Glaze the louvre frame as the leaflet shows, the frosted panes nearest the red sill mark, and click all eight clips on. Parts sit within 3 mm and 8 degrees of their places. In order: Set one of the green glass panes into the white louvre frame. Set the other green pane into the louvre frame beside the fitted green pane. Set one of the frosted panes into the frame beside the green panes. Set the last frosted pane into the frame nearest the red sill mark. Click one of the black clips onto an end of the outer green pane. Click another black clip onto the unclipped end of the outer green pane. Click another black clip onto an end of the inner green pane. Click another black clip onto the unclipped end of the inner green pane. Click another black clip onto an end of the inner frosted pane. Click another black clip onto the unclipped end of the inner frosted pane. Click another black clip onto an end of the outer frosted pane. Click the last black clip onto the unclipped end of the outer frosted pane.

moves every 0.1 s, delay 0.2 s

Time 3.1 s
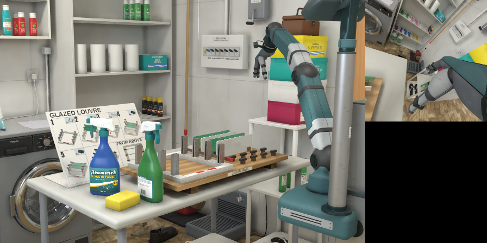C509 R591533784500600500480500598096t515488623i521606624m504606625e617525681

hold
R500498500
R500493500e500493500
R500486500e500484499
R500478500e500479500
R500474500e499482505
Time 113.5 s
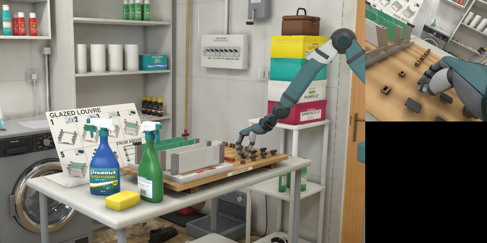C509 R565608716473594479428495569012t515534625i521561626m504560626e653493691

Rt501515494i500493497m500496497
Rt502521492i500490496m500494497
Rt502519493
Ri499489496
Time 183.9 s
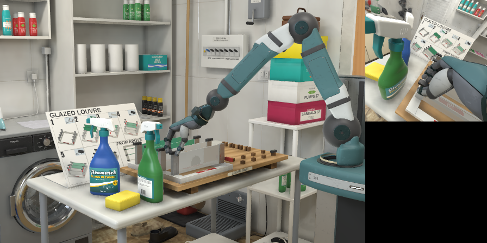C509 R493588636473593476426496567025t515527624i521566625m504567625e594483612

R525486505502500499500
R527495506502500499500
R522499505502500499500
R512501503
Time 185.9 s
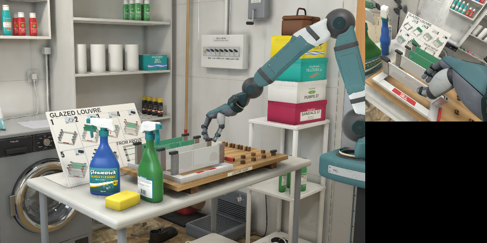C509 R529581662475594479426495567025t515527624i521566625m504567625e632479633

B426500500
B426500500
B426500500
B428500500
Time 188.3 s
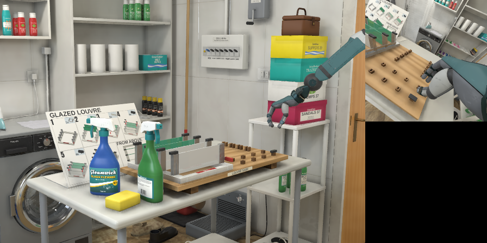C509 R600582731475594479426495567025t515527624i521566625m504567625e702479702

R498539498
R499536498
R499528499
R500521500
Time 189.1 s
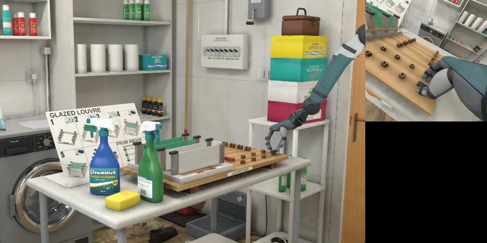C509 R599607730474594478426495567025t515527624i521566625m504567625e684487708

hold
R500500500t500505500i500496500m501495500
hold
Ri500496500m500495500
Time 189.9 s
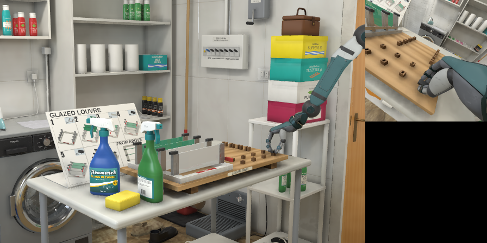C509 R599609730474594478426495567013t515533624i521561625m504560625e682488709

Rt500506498i500497499m500498499
Rt501514496i499493497m500496498
Rt502519494i499489496m500494497
Rt502517494
Rt502517494i500489496m501493497
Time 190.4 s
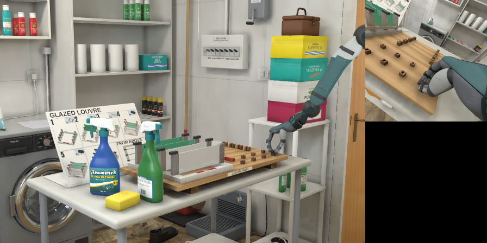C509 R599608730474594478426495567010t515534624i521559625m504558626e682488709

hold
Rt501516494
Rm500493497
R500499500
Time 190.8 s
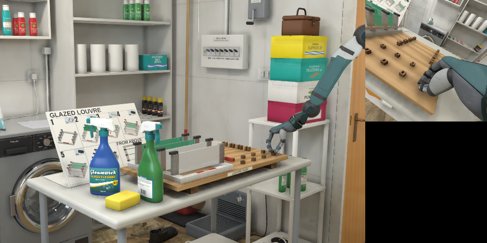C509 R599609730474594478426495567009t516535624i521559625m505558625e682488709

R500495500
R500489500
R500481500
R500474500
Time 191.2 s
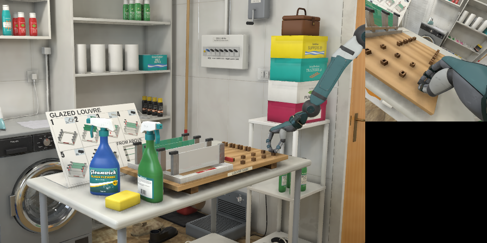C509 R599608730474594478426495567009t515535624i521559625m504558625e683488709

R500465500
R499458500
R494458502
R488465504
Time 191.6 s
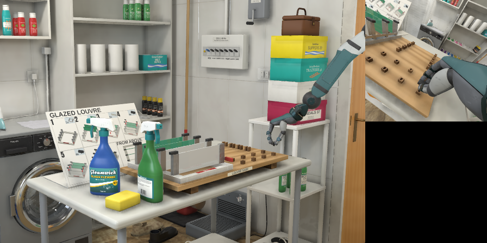C509 R599597730474594478426495567009t515535624i521559625m504558625e691483706

R484479506
R485492505
R491498503
hold
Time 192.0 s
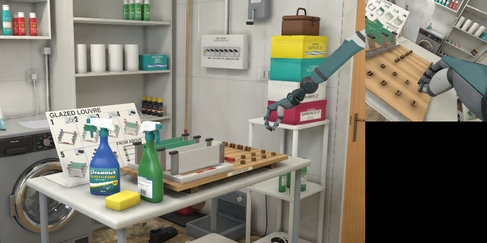C509 R595583732474594479426495567009t515535624i521559625m504558625e697481704

R500500500
hold
hold
hold
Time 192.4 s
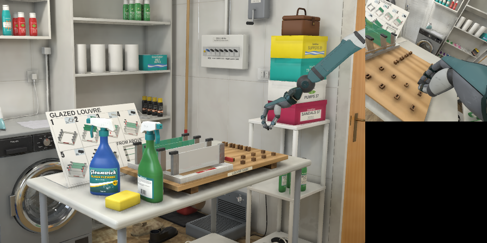C509 R593583733474594479426495567009t515535624i521559625m504558625e696481704

hold
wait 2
B503500500
B511500500
R500500500 B522500500
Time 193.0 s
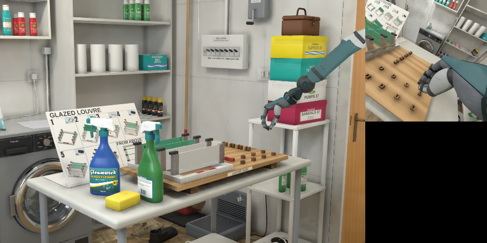C509 R593583733474594479426495567009t515535624i521559625m504558625e696481704

B534500500
B545500500
B554500500
B561500501
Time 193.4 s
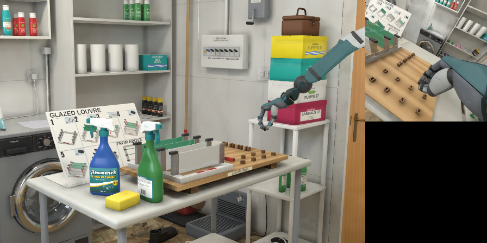C509 R587583727474594478426495567009t515535624i521559625m504558625e690481698

B565500501
B568500501
B568500500
B566500500
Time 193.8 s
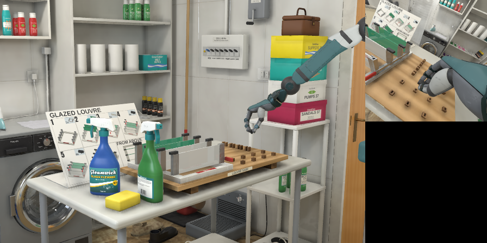C509 R570583710474594479426495567009t515535624i521559625m504558625e672481681

B560500500
B554500500
B545500500
B535500500
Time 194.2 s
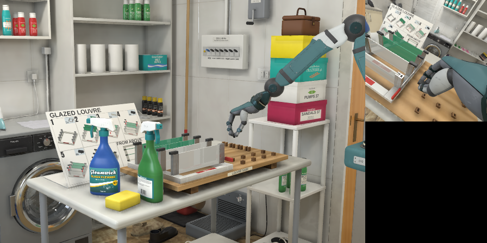C509 R550583691474594479426495567009t515535624i521559625m504558625e653481662

B523500501
B511500500
hold
hold
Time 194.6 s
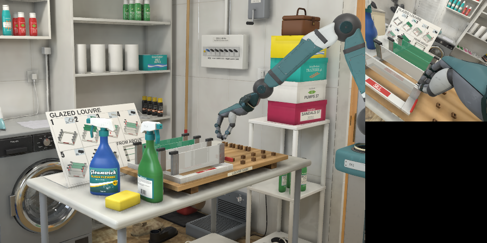C509 R539583680474594479426495567009t515535624i521559625m504558625e642481652

hold
hold
R501503501500501500500
R502506503499501500500
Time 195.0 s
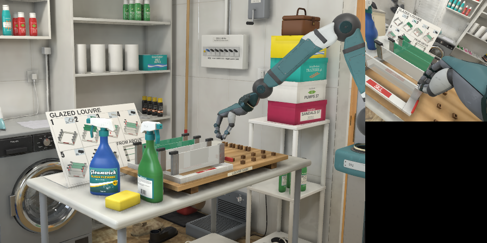C509 R539583680474594479426495567009t515535624i521559625m504558625e641481651

R501507502
R500506501
hold
hold
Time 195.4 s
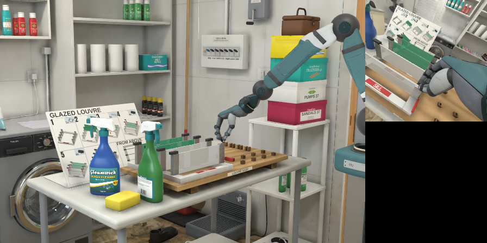C509 R539585680474594478427495568009t515535624i521559625m504558625e640482652

hold
R501501500500500500500
R501502501
R501503501
R500503500m500492496
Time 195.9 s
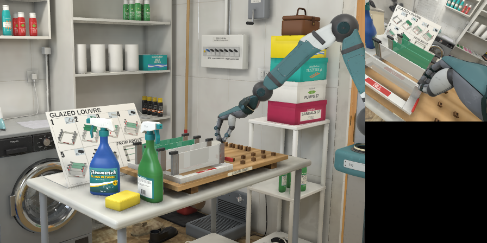C509 R539586680474594478427495568009t515535624i521559625m504558625e640482652

R500503500
R500504500
hold
hold
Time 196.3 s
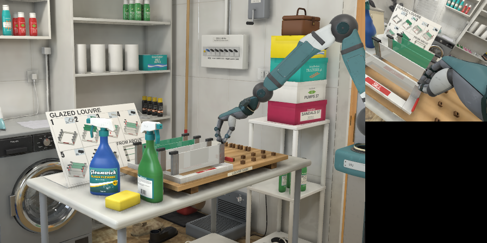C509 R539586680474594478427495568009t515535624i521559625m504558625e639482652

R500502500
R500500500
R500499500
R500498500
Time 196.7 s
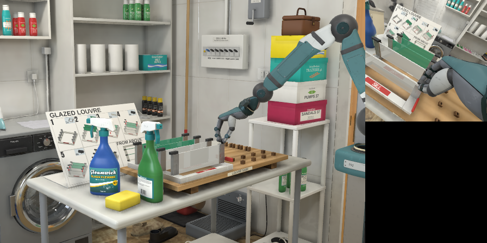C509 R539586680474594478427495568009t516535624i521559625m504558625e639482652

hold
hold
hold
hold
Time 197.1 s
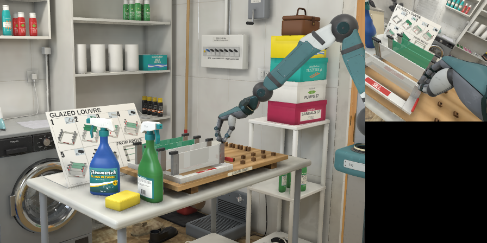C509 R539586680474594478427495568009t516535624i521559625m504558625e640482652

R500501500
R500503500
R500504500
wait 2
R500500500
